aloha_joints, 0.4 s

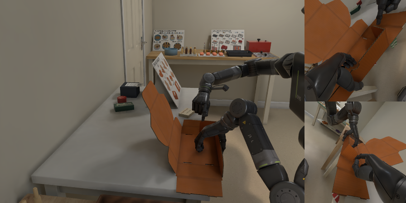R joints 56 70 -65 104 127 -48 -70, 428 -222 835, 8 33 -94, 21 92 34, 0, tips 33 78 94, 29 111 121, 5 40 64, -10 38 59, -22 38 55. L joints 35 15 -46 125 15 -101 35, 401 26 817, -1 1 -100, -94 35 1, 62, tips 15 -8 124, 21 -85 125, 4 -85 125, -13 -86 121, -28 -89 109. Torso joints 232. Base. Camera 500 881 1330, 15 -93 -35, -99 -15 -1
[0.603, 0.269, -0.799, 2.188, 0.256, -1.766, 0.612, 0.64, 0.015, -0.008, 0.124, 0.021, -0.085, 0.125, 0.004, -0.085, 0.125, -0.013, -0.086, 0.121, -0.028, -0.089, 0.109, 0.981, 1.223, -1.128, 1.809, 2.223, -0.840, -1.219, 0.00, 0.033, 0.078, 0.094, 0.029, 0.111, 0.121, 0.005, 0.040, 0.064, -0.010, 0.038, 0.059, -0.022, 0.038, 0.055, 0.232, 0.000, 0.000, 0.000]

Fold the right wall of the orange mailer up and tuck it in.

[0.599, 0.268, -0.798, 2.163, 0.278, -1.769, 0.605, 0.70, 0.015, -0.007, 0.124, 0.021, -0.080, 0.126, 0.004, -0.100, 0.127, -0.013, -0.087, 0.121, -0.028, -0.088, 0.109, 0.964, 1.277, -1.103, 1.731, 2.284, -0.821, -1.248, 0.00, 0.033, 0.078, 0.095, 0.029, 0.110, 0.121, 0.005, 0.041, 0.064, -0.010, 0.038, 0.058, -0.022, 0.038, 0.055, 0.231, 0.000, 0.000, 0.000]
